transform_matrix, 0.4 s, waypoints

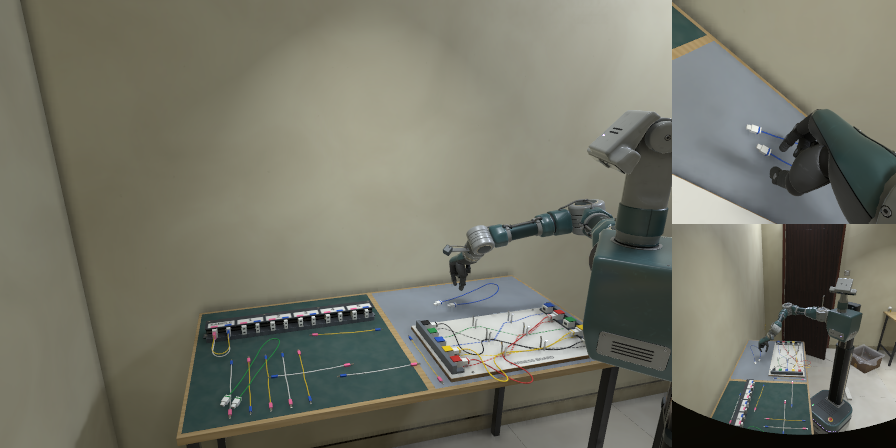R 508 -396 109, -4 -2 -100, 74 -68 -2, 13, tips 15 27 124, 15 67 126, 7 44 74, -10 40 66, -21 39 60. Base. Camera 89 929 745, 55 -78 -29, -82 -57 -2
matrix: 0.675 0.737 -0.037 0.508 0.737 -0.676 -0.016 -0.396 -0.037 -0.017 -0.999 0.109; gripper: 0.013; thumb: 0.015 0.027 0.124; index: 0.015 0.067 0.126; middle: 0.007 0.044 0.074; ring: -0.010 0.040 0.066; little: -0.021 0.039 0.060
base: 0.000 0.000 0.000

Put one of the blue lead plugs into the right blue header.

matrix: 0.661 0.750 -0.002 0.528 0.750 -0.661 0.000 -0.438 -0.001 -0.002 -1.000 0.063; thumb: 0.015 0.026 0.125; index: 0.015 0.066 0.126
